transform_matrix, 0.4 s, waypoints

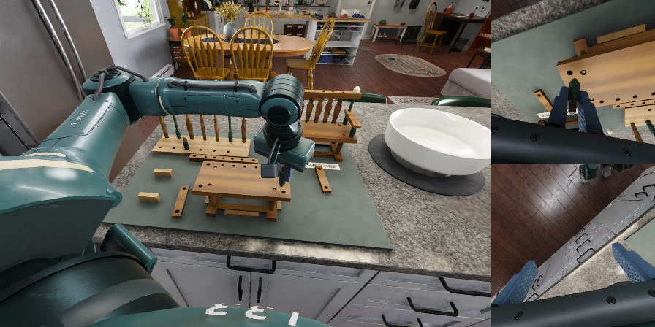R 337 -333 406, 0 0 -100, 0 100 0, 110. L 439 186 158, 27 0 -96, -1 100 0, 16. Base. Head 36 41. Camera 98 49 499, 61 44 -65, 59 -81 0
right matrix: -1.000 0.001 -0.001 0.337 0.001 1.000 0.003 -0.333 0.001 0.003 -1.000 0.406; gripper: 0.110
left matrix: -0.963 -0.007 0.268 0.439 -0.007 1.000 0.004 0.186 -0.268 0.002 -0.963 0.158; gripper: 0.016
base: 0.000 0.000 0.000
head: 0.626 0.714

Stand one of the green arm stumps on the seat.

right matrix: -1.000 0.000 0.000 0.337 0.000 1.000 0.002 -0.332 0.000 0.002 -1.000 0.407
left matrix: -0.966 0.002 0.259 0.434 0.004 1.000 0.005 0.176 -0.259 0.006 -0.966 0.158; gripper: 0.000
